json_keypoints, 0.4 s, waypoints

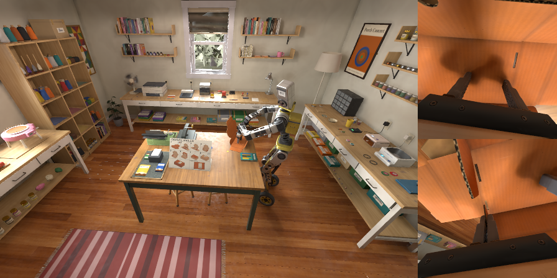R 489 -125 56, 33 1 -94, -6 100 -1, 3. L 449 43 15, 1 0 -100, 12 99 0, 69. Base. Camera -4 1769 1234, 37 -74 -56, -89 -45 0
{"right": {"points": [449.2, -126.0, 169.0, 489.5, -136.1, 55.9, 488.2, -113.1, 55.7]}, "left": {"points": [448.3, 43.4, 134.8, 454.8, 87.5, 14.7, 443.7, -1.2, 14.8]}, "base": [0.0, 0.0, 0.000]}

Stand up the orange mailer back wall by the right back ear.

{"right": {"points": [446.6, -124.4, 160.6, 485.1, -133.8, 46.8, 483.4, -110.5, 46.7]}, "left": {"points": [448.8, 46.2, 120.9, 454.7, 90.3, 0.8, 445.1, 1.3, 1.0]}, "base": [0.1, 0.0, 0.000]}
